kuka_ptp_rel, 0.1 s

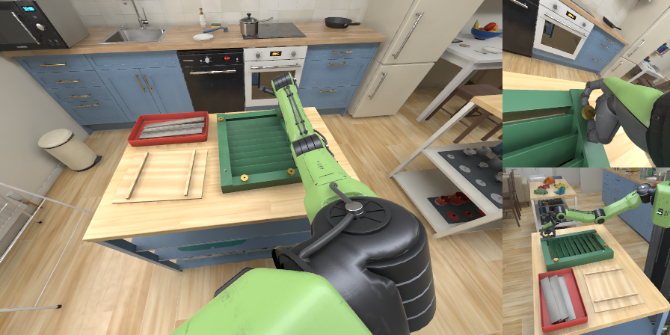R joints 49 37 56 -81 41, 605 -575 52, 0 0 -100, 43 -90 0, 7, tips 4 32 106, 30 62 108, 6 45 70, -10 41 62. Torso joints 642. Base. Head -35 52. Camera 112 -43 540, 51 -35 -79, -57 -82 0

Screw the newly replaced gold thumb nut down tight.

GRIP(0.5)
SET_thumb({thumb_x 0.7, thumb_y 1.4, thumb_z 0.1})
SET_index({index_x -1.2, index_y -1.6, index_z -0.2})
